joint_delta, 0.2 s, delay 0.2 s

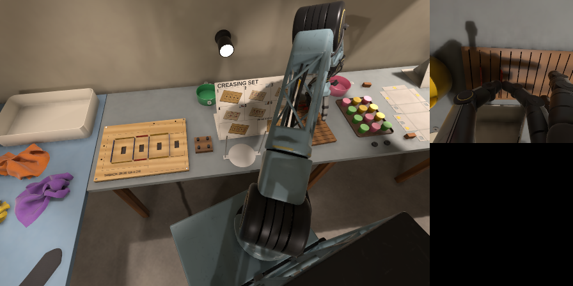R joints 41 61 -23 76 24 49 125, 520 -653 72, -4 0 -100, -97 25 4, 0, tips 0 -10 175, 30 103 173, 0 9 177, -30 100 175. Torso joints 584. Base. Head -25 56. Camera 4 173 923, 50 -23 -83, -42 -91 0

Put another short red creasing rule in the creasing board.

R496469498530493500483500t500510496i500496502m500484492r500500500 B500500500
